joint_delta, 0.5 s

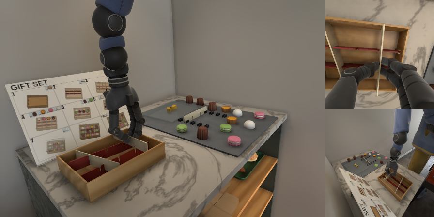R joints -8 132 -52 125 -24 9 -104, 307 -739 934, -5 -3 -100, -81 -58 6, 0, tips 0 -10 176, 15 9 178, -15 8 178. Torso joints 728. Base. Camera 308 -107 1225, -18 -94 -30, -98 21 -6

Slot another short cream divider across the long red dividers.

R493486503497500487499500t500523487i500482492m500481490 B500500500
